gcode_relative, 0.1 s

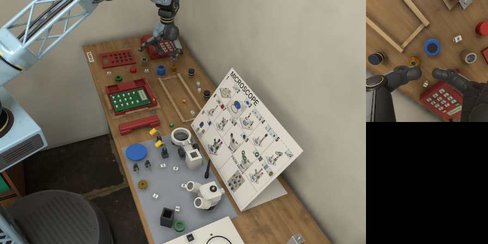R 880 104 88, -1 0 -100, -36 93 0, 18, tips 0 -22 158, 30 125 157, 0 20 160, -30 122 159. Base. Camera 21 -802 933, 51 46 -72, 70 -71 5

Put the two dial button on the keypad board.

G91 G1 X13.2 Y5.4 Z-1.3 A-0.3 B-0.3 C7.9 S18.3
